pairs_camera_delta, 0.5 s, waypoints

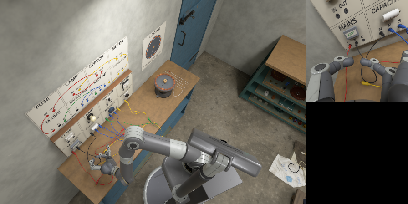R -408 389 1395, -86 -34 39, 50 -34 79, 16, tips 0 -21 158, 30 125 157, 0 19 160, -30 116 164. Base. Camera 2381, 7 -53 -85

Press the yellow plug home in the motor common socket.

position x=+62 y=-3 z=-12 rotation rx=+5.8 ry=+11.7 rz=-10.4 grip=+1 thumb thumb_x=+0 thumb_y=+0 thumb_z=+0 index index_x=+0 index_y=+0 index_z=+0 middle middle_x=+0 middle_y=+0 middle_z=+0 ring ring_x=+0 ring_y=+5 ring_z=-5 | base forward=+0 left=+0 turn_left=+0.0
